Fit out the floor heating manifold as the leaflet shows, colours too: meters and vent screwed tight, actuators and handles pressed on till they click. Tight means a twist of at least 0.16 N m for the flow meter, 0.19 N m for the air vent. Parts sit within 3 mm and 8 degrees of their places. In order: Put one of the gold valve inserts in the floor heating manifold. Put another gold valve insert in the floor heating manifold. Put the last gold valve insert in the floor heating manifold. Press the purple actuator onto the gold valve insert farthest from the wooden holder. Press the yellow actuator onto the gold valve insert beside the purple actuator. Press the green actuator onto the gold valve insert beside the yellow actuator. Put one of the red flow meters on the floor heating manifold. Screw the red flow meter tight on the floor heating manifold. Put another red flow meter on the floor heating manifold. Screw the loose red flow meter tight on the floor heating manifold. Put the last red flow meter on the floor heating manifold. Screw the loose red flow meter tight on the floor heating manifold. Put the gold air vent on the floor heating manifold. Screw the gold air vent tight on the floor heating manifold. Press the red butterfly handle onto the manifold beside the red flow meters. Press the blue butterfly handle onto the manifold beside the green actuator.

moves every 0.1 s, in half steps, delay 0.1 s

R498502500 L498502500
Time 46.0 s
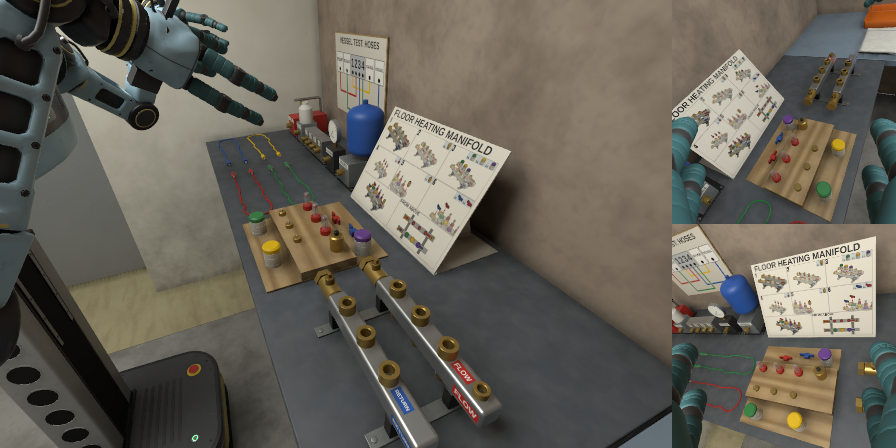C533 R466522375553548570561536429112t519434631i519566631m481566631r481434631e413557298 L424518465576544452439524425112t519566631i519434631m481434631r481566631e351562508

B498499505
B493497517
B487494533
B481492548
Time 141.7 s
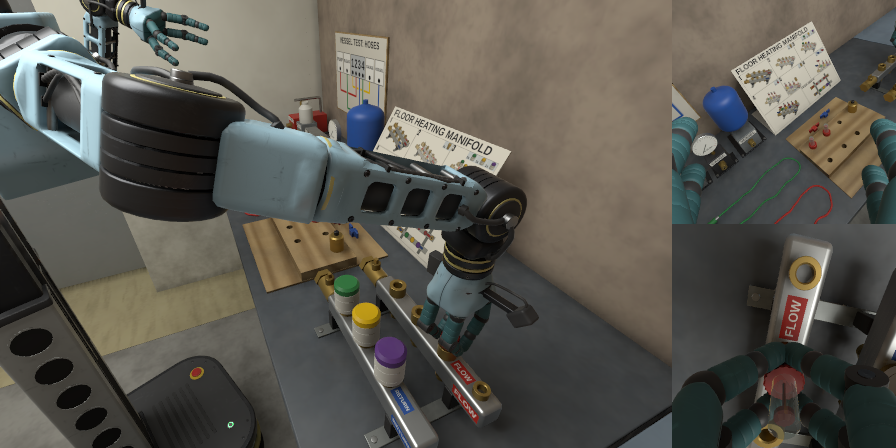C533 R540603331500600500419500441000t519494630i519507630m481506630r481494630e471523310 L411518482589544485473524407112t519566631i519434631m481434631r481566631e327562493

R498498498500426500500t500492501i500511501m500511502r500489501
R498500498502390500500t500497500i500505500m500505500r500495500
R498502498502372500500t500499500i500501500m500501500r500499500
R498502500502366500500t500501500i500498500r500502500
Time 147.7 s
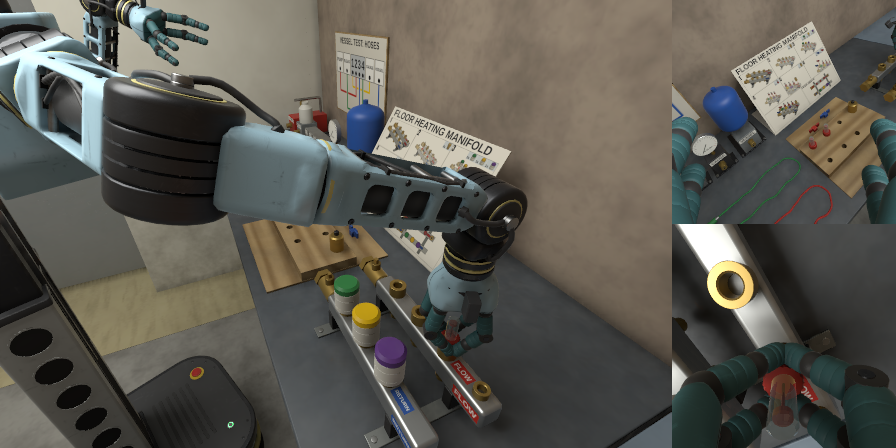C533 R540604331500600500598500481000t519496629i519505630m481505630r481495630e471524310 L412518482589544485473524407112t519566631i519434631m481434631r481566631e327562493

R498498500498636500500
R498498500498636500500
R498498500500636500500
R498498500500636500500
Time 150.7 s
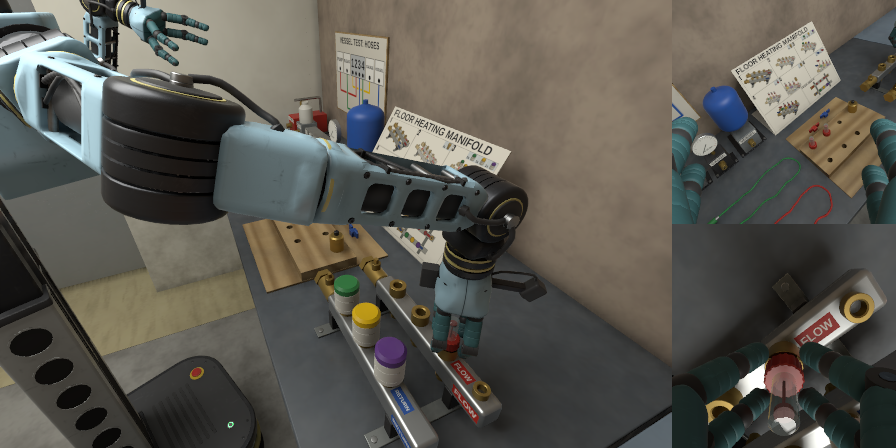C533 R540603331499600500483500401019t519483631i519518631m481518631r481482631e471524310 L412518482589544485473524407112t519566631i519434631m481434631r481566631e327562493

R498502500502362498500m500499500
R498502500500362500500
R498502498500362500500
R498500500500362500500
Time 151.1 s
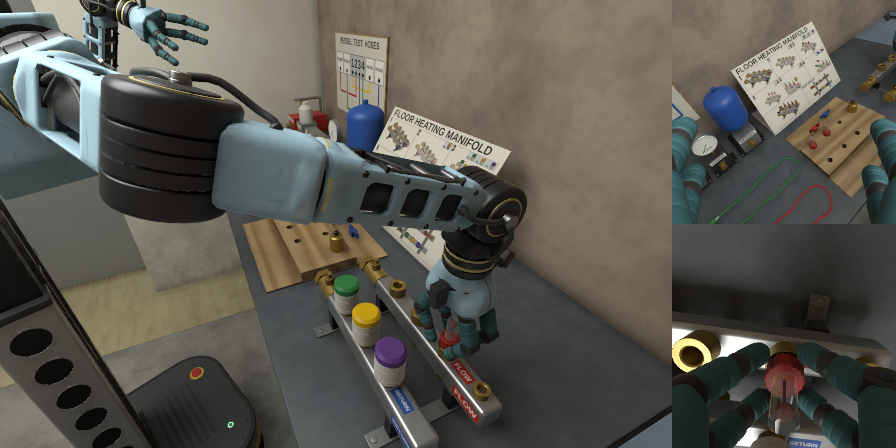C533 R540603331500600500562500421017t518483631i519516631m481517631r481484631e471523310 L411518482589544485473524407112t519566631i519434631m481434631r481566631e327562493

R498500500502362500500
R498500500502362500500
R498502498502362500500
R500502498502362498500
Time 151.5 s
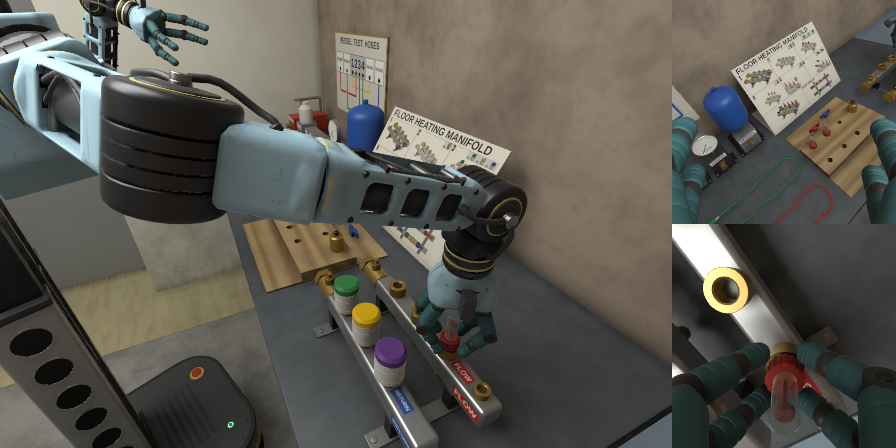C533 R540603331499600500600501493017t518483631i519516631m481517631r481484631e471523310 L411518482589544485473524407112t519566631i519434631m481434631r481566631e327562493

R500500500502362498500
R498500500500370500500
R498500500500408500500
R498502500500452500500
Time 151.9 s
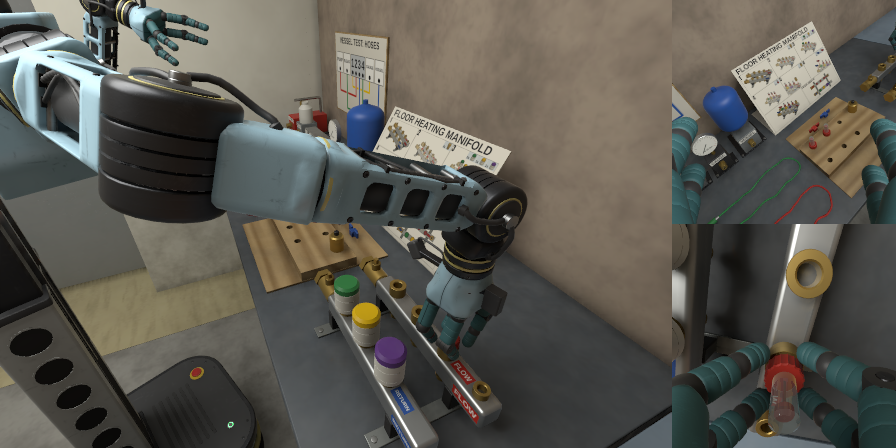C533 R540603331500600500575500567017t518483631i519516631m481517631r481484631e471523310 L411518482589544485473524407112t519566631i519434631m481434631r481566631e327562493

hold
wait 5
R498502498
hold
hold
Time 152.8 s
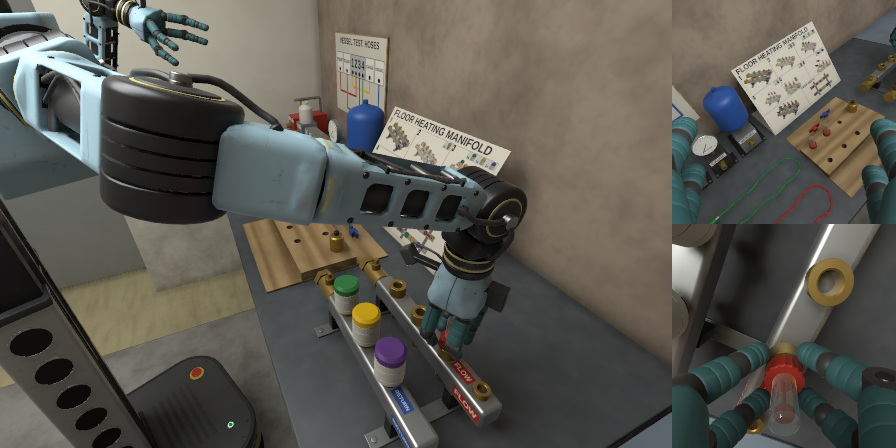C533 R540603331500600500566500576017t518483631i519516631m481517631r481484631e471524310 L411518482589544485473524407112t519566631i519434631m481434631r481566631e327562493

R498502500
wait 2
R500500500500502500500t500505500i500495500m500495500r500504500
R500500500500506500500
R498502500500508500500t500505500m500495500r500504500
R498502500500510500500t500505500i500495500m500495500r500504500
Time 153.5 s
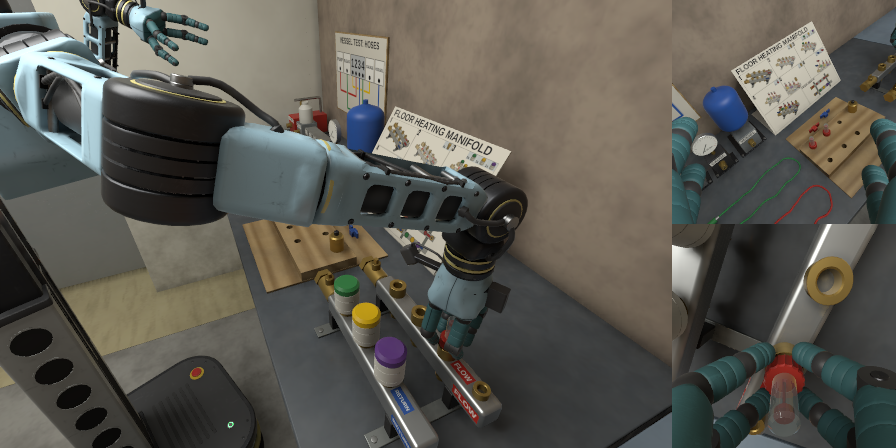C533 R540604331500600500567500574009t518487631i519513631m481513631r481487631e471524310 L411518482589544485473524407112t519566631i519434631m481434631r481566631e327562493

R498500500500510500500t500505500i500495500m500495500r500504500
R498500498500510500500t500505500m500495500r500504500
R498500498500510500500t500505500i500495500m500500499r500505500
R498502498500516500500i500495500m500501499r500505500
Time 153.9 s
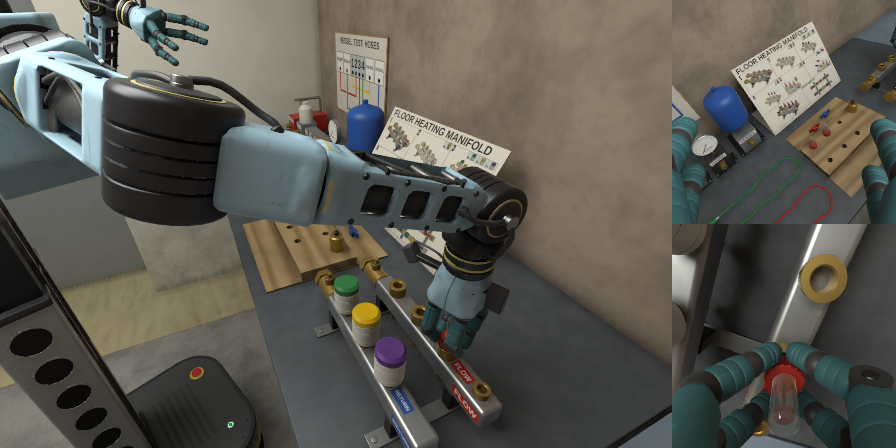C533 R540604331499600500571500570001t519492632i519509631m481510632r481490631e471524310 L411518482589544485473524407112t519566631i519434631m481434631r481566631e327562493

R498502500500550500500r500505500
R500502500500586500500t500511494i500485492m500483493r500514493
R500502500498614500500t500520488i500472482m500469483r500526483
R500502500498624500500t500526482i500464471m500462473r500534473
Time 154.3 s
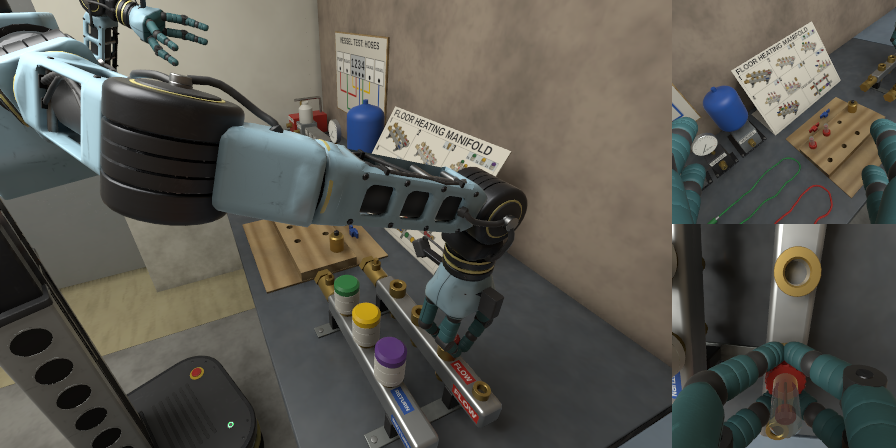C533 R540604331499600501591500542000t519495631i519506631m481508630r481495631e471524310 L411518482589544485473524407112t519566631i519434631m481434631r481566631e327562493

R498500500498626500500t499525484i500465473m500465475
R498500500500626500500t499524485i500466474r500532475
R498500500500626500500t499523485m500467476r500532476
R498500500500628500500i500465473m500466475r500532475
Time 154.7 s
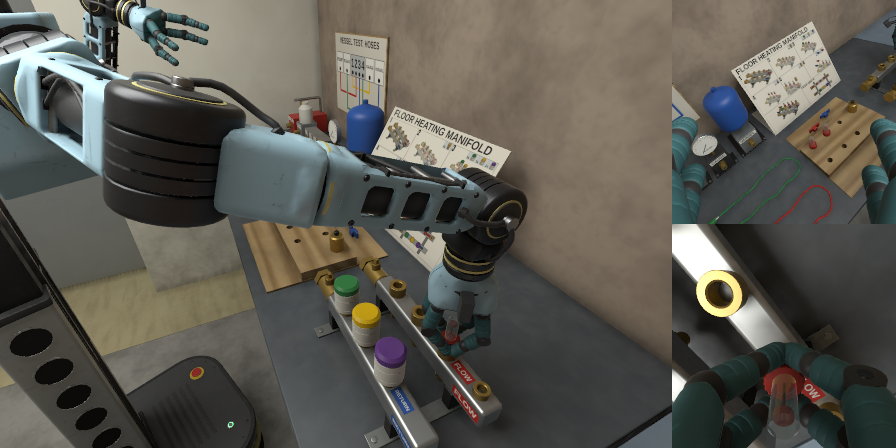C533 R540604331499600501595501468000t519496630i519505631m481505630r481495630e471524310 L411518482589544485473524407112t519566631i519434631m481434631r481566631e327562493

R498500498498628500500
R498500498498626500500
R498500500498626500500t499524485
R498498500498626500500
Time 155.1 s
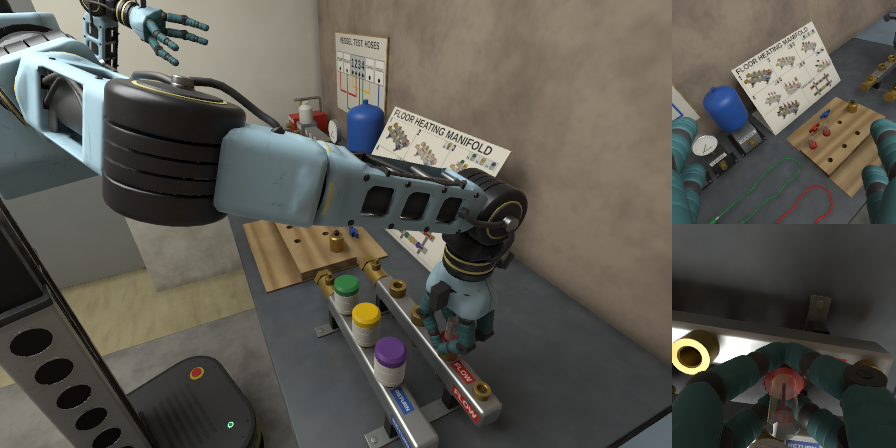C533 R540604331500600501546501411000t519496630i519505631m481505630r481495630e471524310 L411518482589544485473524407112t519566631i519434631m481434631r481566631e327562493

R498500500498628500500t499522487i500468477m500469478r500530478
R498500498500622500500t499524484i500466473m500466474r500532475
R498500498500586500500i500466474
R498498500500546500500i500467474
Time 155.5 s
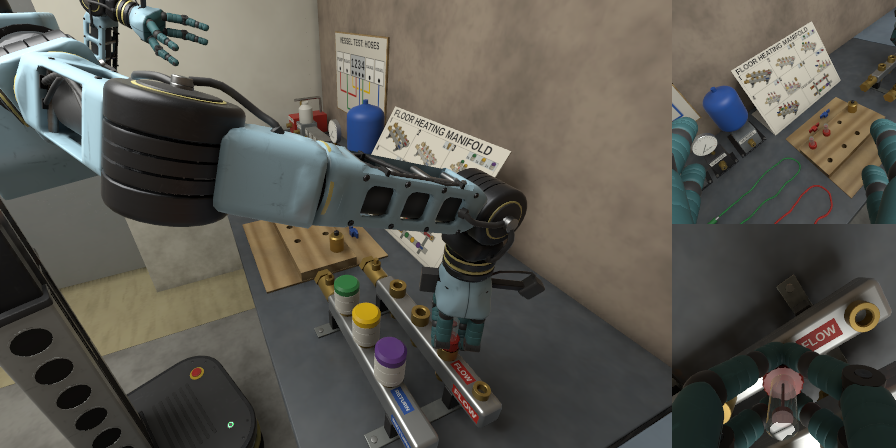C533 R540604331500600501475501403000t519495631i519504630m481506630r481497630e471524310 L411518482589544485473524407112t519566631i519434631m481434631r481566631e327562493

hold
Rr500530476
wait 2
R498500500t500523486i500471478m500468477r500527479
Rt500510494i500486491m500483490r500512492
Rt500494499i500507499m500503499r500492500
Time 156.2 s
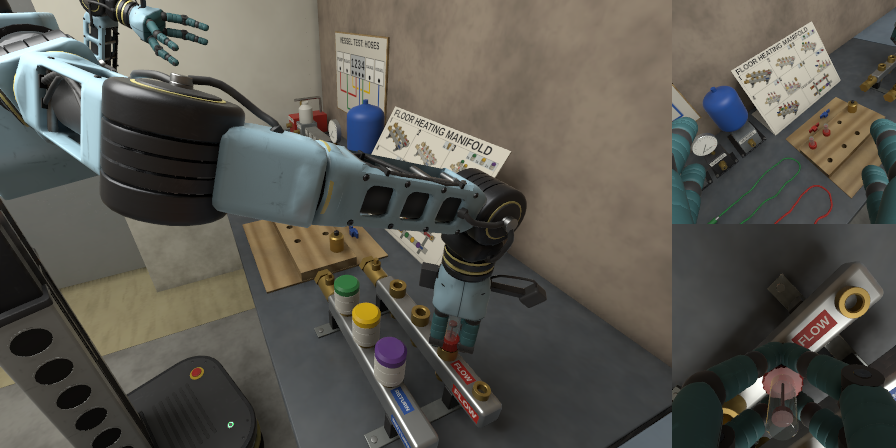C533 R540604331500600500464500407000t519494631i519504630m481507631r481498629e471524310 L411518482589544485473524407112t519566631i519434631m481434631r481566631e327562493

R498496500t499488500i500514501m500511500r500484502
R498474500i500516502r500483503
R500446502t499492501i500515502r500482503
R498418504500498500500i500507501
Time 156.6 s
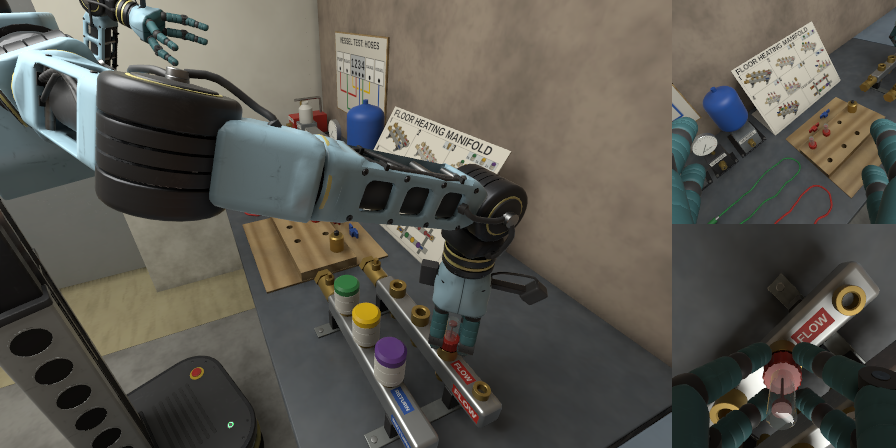C533 R540601331500600501464500407016t518483631i519516631m481516631r481485631e471523310 L411518482589544485473524407112t519566631i519434631m481434631r481566631e327562493

R493400510500490500500t500499500i500501500r500498500
R480410535500464500500r500502500
R465436564500436502500t500501500i500498500
R453474593500412502500
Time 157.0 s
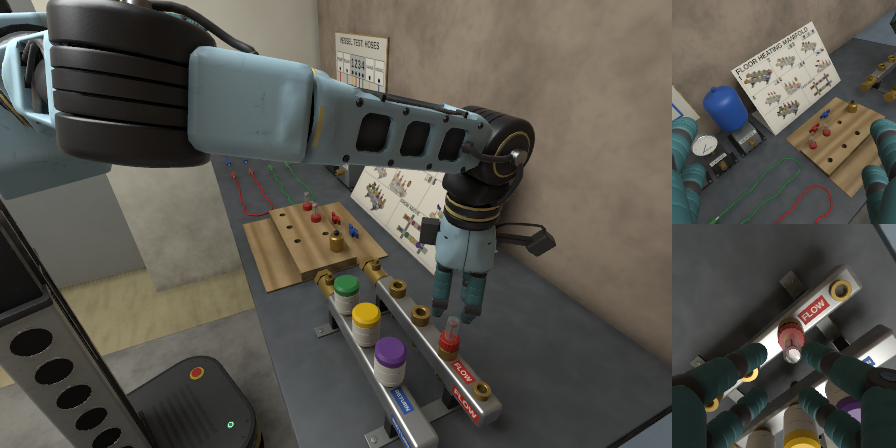C533 R538586335501600500475500403022t518481631i519519631m481518631r481481631e469513308 L411518482589544485473524407112t519566631i519434631m481434631r481566631e327562493

R446502607500396502500
R440520615502390500500
R440524617502388500500
R440524617502388500500
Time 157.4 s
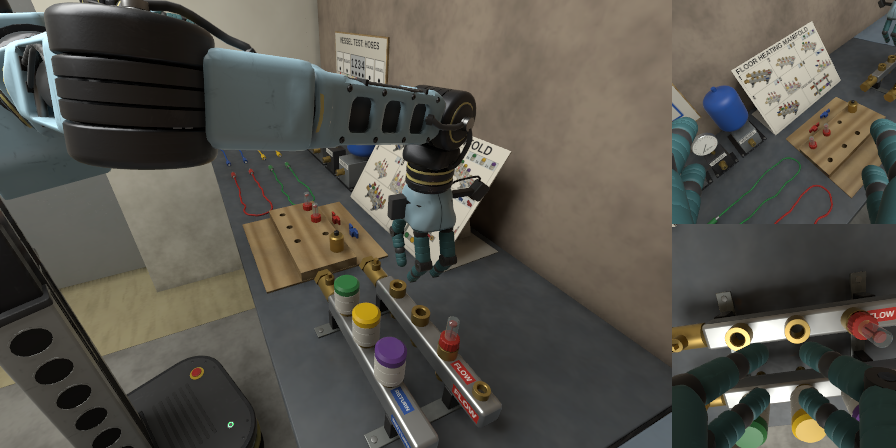C533 R529586353500600500535500406020t518482631i519518631m481518631r481482631e469513308 L411518482589544485473524407112t519566631i519434631m481434631r481566631e327562493

R440524617502388502500
R440524617502388502500
R440524617502388500500
R440524617502388500500
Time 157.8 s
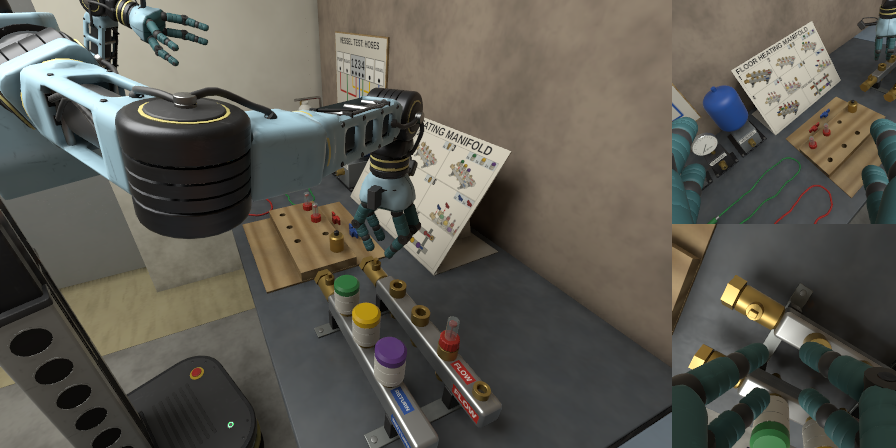C533 R519590374499600500586500450020t518482631i519518631m481518631r481482631e472528313 L411518482589544485473524407112t519566631i519434631m481434631r481566631e327562493

R440524617502388500500
R440524617502388500500
R440524617502388500500
R440524617502388500500e517546585
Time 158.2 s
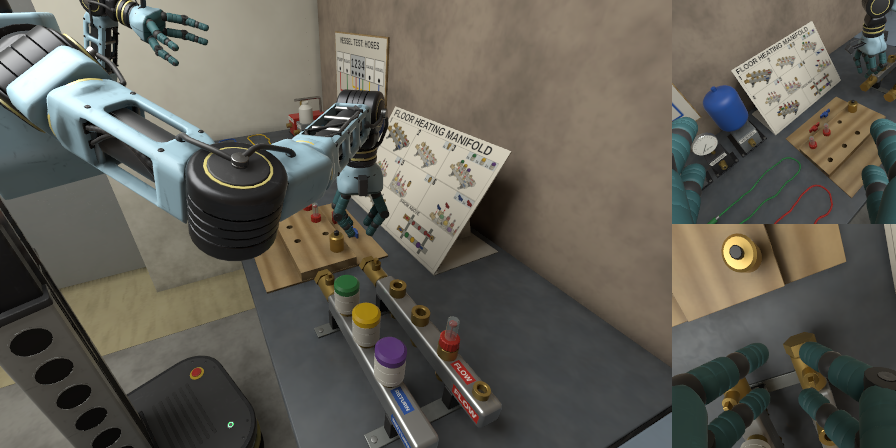C533 R509594394500600500599500515020t518482631i519518631m481518631r481482631e475542324 L411518482589544485473524407112t519566631i519434631m481434631r481566631e327562493

R440524617502388500500e515536589
R440524615502388500500
R440524615502388500500
R440524615502390500500
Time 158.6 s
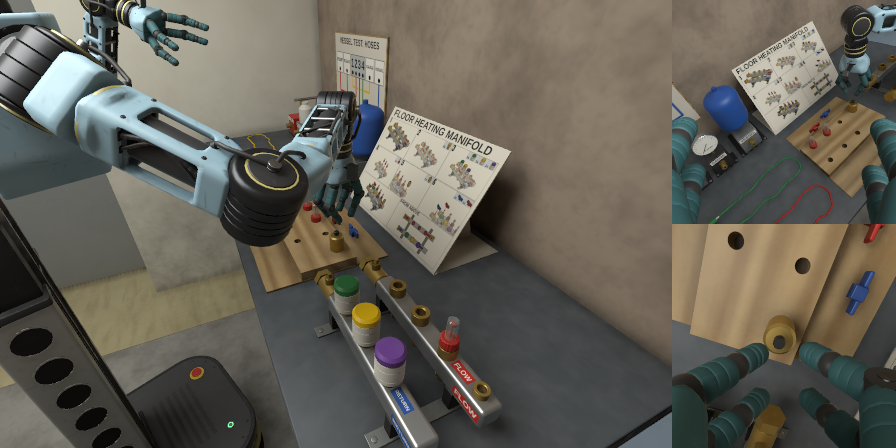C533 R499598415499600500567501574020t518482631i519518631m481518631r481482631e478550340 L411518482589544485473524407112t519566631i519434631m481434631r481566631e327562493

R440524615502390500500
R442522611502392500500
R445520603502398498500
R454516585504416500500
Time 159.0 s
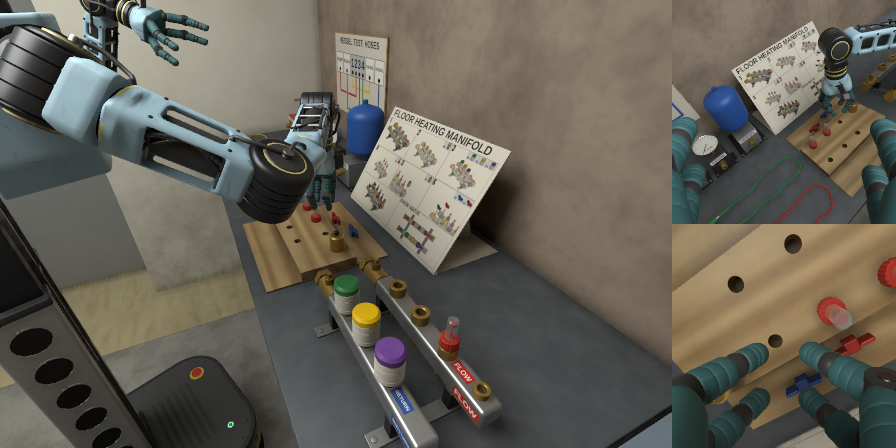C533 R489602435499600499507501600020t518482631i519518631m481518631r481482631e478553358 L411518482589544485473524407112t519566631i519434631m481434631r481566631e327562493

R467512564504438500500
R480508535502464500500
hold
hold
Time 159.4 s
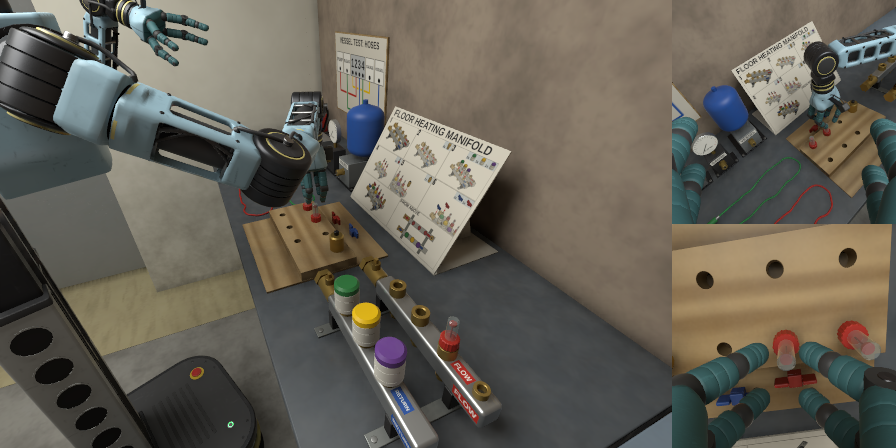C533 R483604446499600500472500596020t518482631i519518631m481518631r481482631e476553370 L411518482589544485473524407112t519566631i519434631m481434631r481566631e327562493

hold
hold
hold
R502522500
R502542500500500498500
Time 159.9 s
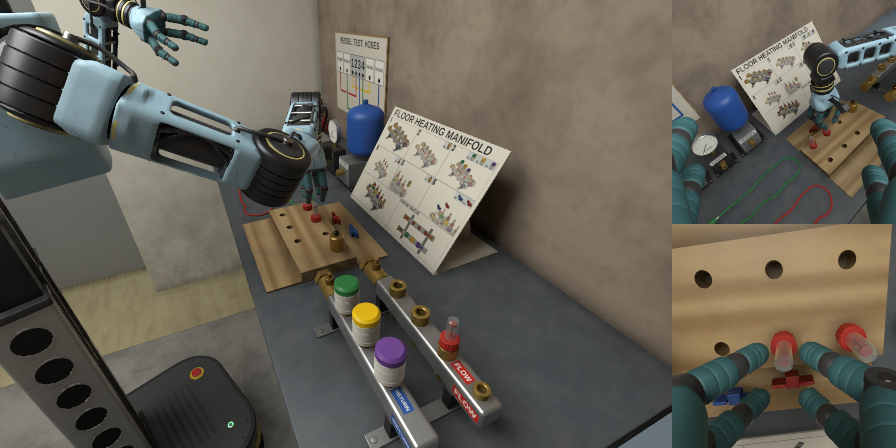C533 R483604446500600500472500596020t518482631i519518631m481518631r481482631e476553370 L411518482589544485473524407112t519566631i519434631m481434631r481566631e327562493

R502560500
R500564500
R498562498
R498554498
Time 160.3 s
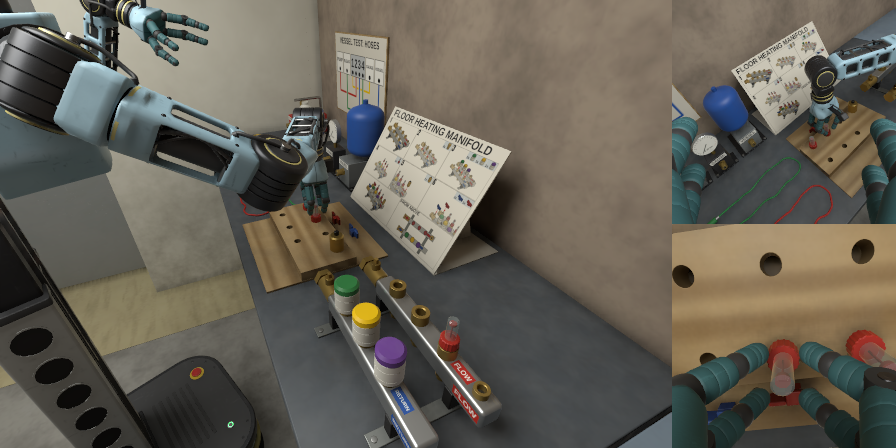C533 R484614446500600500472500596020t518482631i519518631m481518631r481482631e474556371 L411518482589544485473524407112t519566631i519434631m481434631r481566631e327562493

R500536498
R500518498
hold
hold
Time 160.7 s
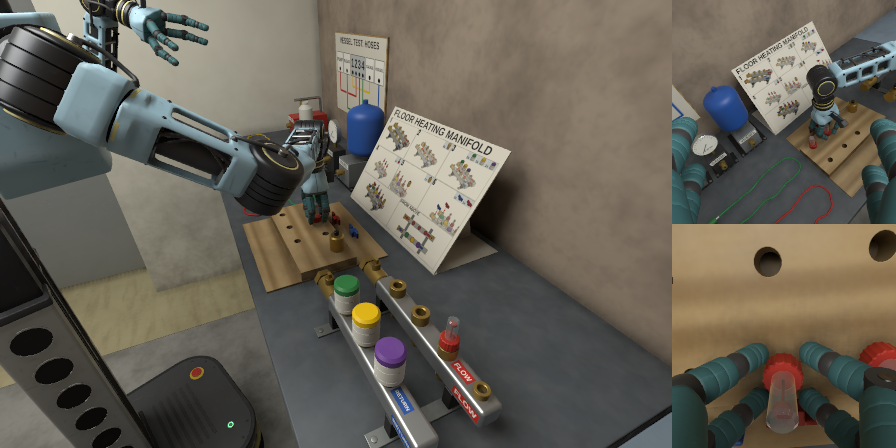C533 R484620446500600500472500596020t518482631i519518631m481518631r481482631e473558371 L411518482589544485473524407112t519566631i519434631m481434631r481566631e327562493

hold
Rt500504500i500495500m500496500r500505500
R498502500
Rt500504500i500494500m500496500r500506500
Rt500504500i500494500m500496500r500506500
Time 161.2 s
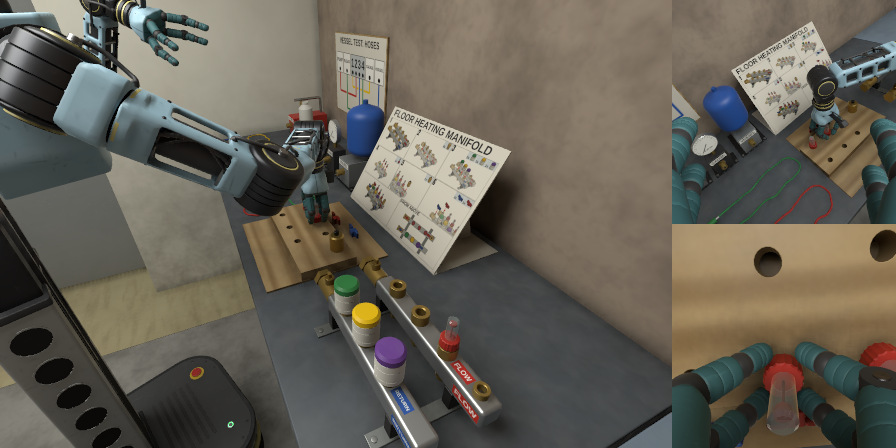C533 R484620446500600500472500596013t518486631i519514631m481515631r481486631e473558371 L411518482589544485473524407112t519566631i519434631m481434631r481566631e327562493

R500502498t500504500i500495500m500496500r500506500
Rt500504500i500494500m500496500r500506500
Rt500505501i500494500m500496501r500506500
R500500498t500499500m500496500
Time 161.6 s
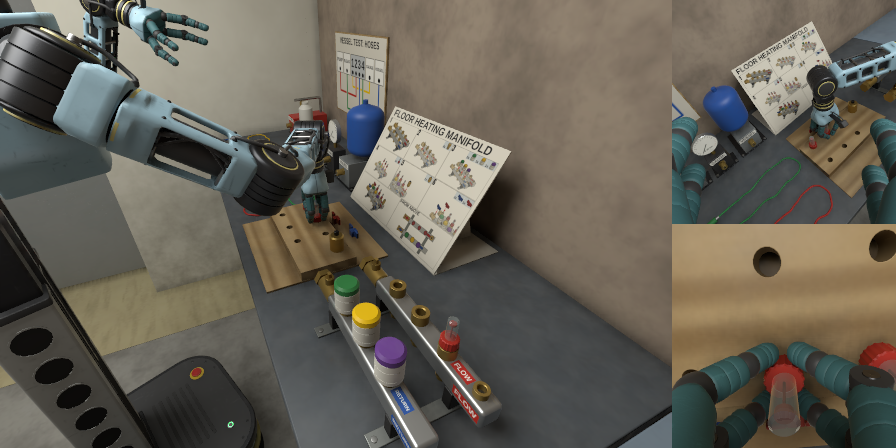C533 R484620446500600500472500596004t518490631i519509632m481511631r481491632e472558371 L411518482589544485473524407112t519566631i519434631m481434631r481566631e327562493

R498482498i500495499m500495500
R498460498m500494500
R498436498t500508497i500490495m500492496r500510495
R502422494500498500500t500518493i500477487m500479488r500525486
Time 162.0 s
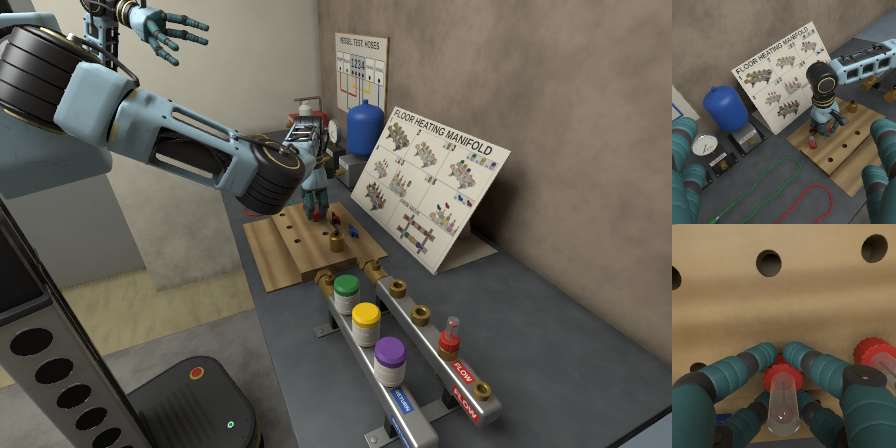C533 R484616446500600500472500596002t518488631i519507632m481508632r481492633e473557371 L411518482589544485473524407112t519566631i519434631m481434631r481566631e327562493

R511420475500490500500t500525487i500467476m500469477r500536474
R524428453500478500500t500524486i500465473m500467475r500537472
R538450422500466500500e530468426
R549472399500456500500e527468406
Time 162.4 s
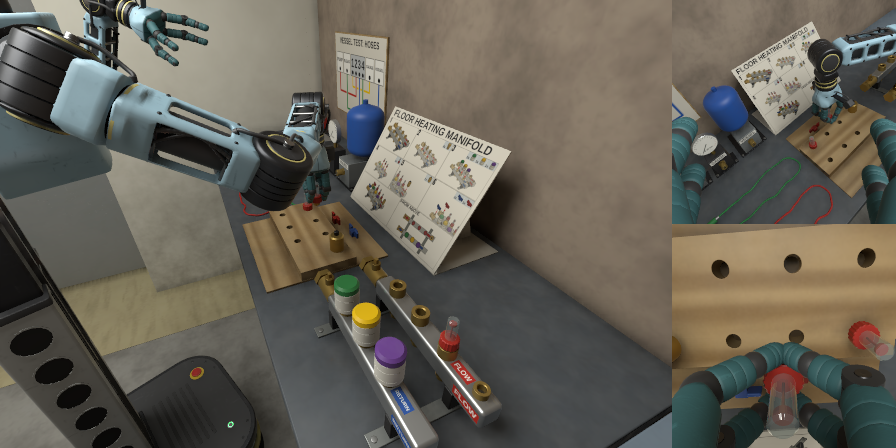C533 R486603441501600501464500593000t519495630i519504631m481505630r481495631e477553367 L411518482589543485473524407112t519566631i519434631m481434631r481566631e327562493

R556486385498450502500e520466395
R558492381498446502500e512464393
R560494379498446500500
R558496381498446500500
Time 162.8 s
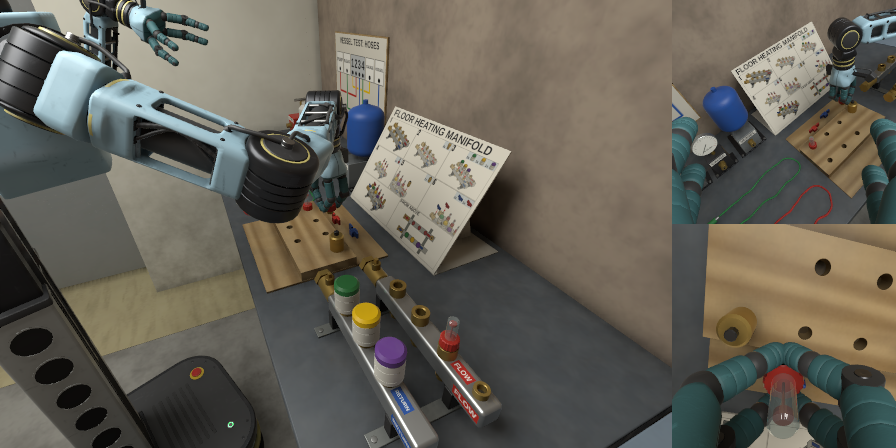C533 R496600422500600501438499579000t519495629i519504631m481505630r481496631e481547349 L411518482589543485473524407112t519566631i519434631m481434631r481566631e327562493

R558494381498446500500
R558494381498446500500
R558494381500446500500
R558494381500446500500
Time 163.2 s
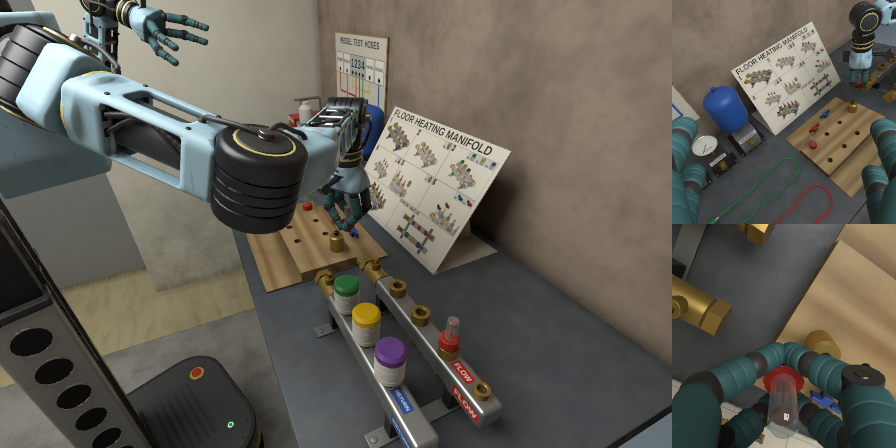C533 R506598402500600501416500555000t519495629i519504631m481505630r481496631e480540332 L411518482589543485473524407112t519566631i519434631m481434631r481566631e327562493

R558494381498446500500
R558492381498446498500
R556494383498448498500
R556494383500448500500
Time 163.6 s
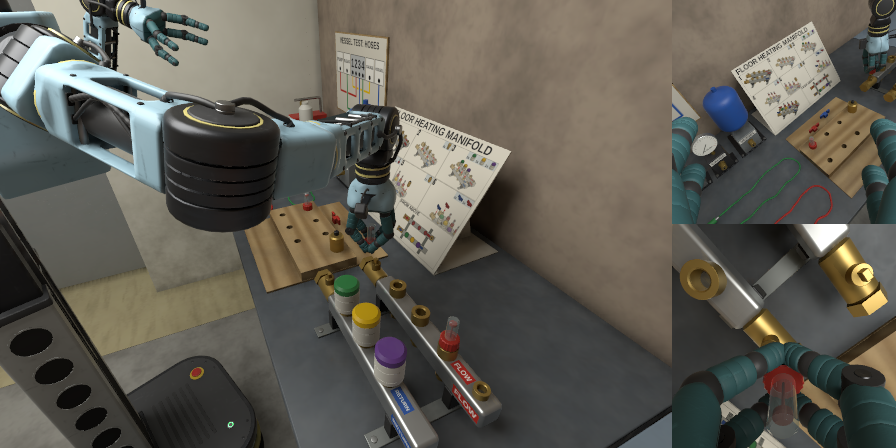C533 R516597381500600501403500525000t519495629i519504631m481505630r481496631e476530319 L411518482589543485473524407112t519566631i519434631m481434631r481566631e327562493

R556494383500446500500
R558494381500446500500
R556494383500448498500
R552496391498452498500
